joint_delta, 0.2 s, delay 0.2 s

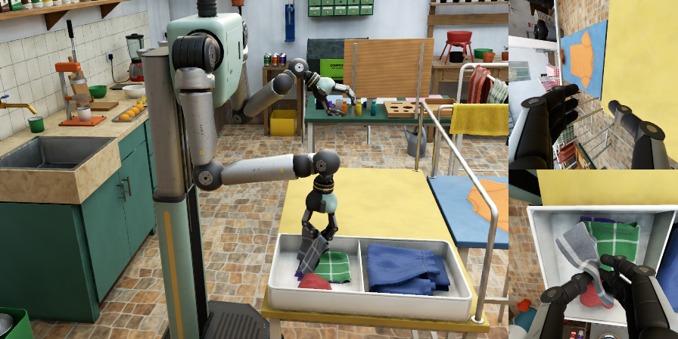R joints 1 10 -4 103 27 -111 -29, 434 -294 131, -10 -1 -99, 99 13 -10, 0, tips 0 -7 144, 23 20 147, 0 11 147, -23 20 146. L joints -4 21 -21 144 52 -82 -23, 503 236 384, 79 -1 -62, -62 1 -79, 45, tips 0 32 145, 23 -31 147, 0 -31 146, -23 -31 147. Torso joints 937. Base. Camera 518 -1591 869, -19 91 -37, 98 19 -4

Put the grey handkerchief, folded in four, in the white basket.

R544489498423501514517499t500503499i500500500m500495498r500500500 L500500500500500500500499t500500500i500500500m500500501r500500500 B500500500
